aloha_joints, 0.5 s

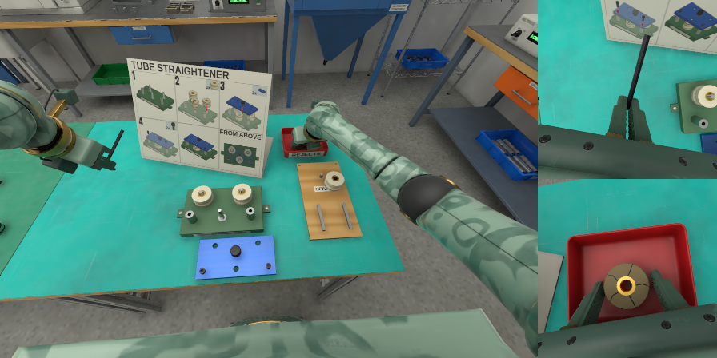R joints 56 15 -50 59 52 -75 -133, 666 -164 20, 48 5 -88, 12 -99 1, 67. L joints 63 70 -58 119 94 -97 55, 476 345 178, 37 1 -93, -33 -94 -14, 5. Torso joints 348. Base. Head -4 54. Camera 135 -5 555, 59 -4 -81, -7 -100 0
[1.095, 1.224, -1.006, 2.078, 1.644, -1.686, 0.952, 0.05, 0.982, 0.262, -0.866, 1.034, 0.910, -1.309, -2.325, 0.61, 0.348, 0.000, 0.000, 0.000, -0.068, 0.943]

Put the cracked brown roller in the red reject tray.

[1.096, 1.224, -1.006, 2.079, 1.644, -1.687, 0.953, 0.00, 0.997, 0.299, -0.841, 1.158, 0.970, -1.452, -2.252, 0.61, 0.348, 0.000, 0.000, 0.000, -0.068, 0.943]
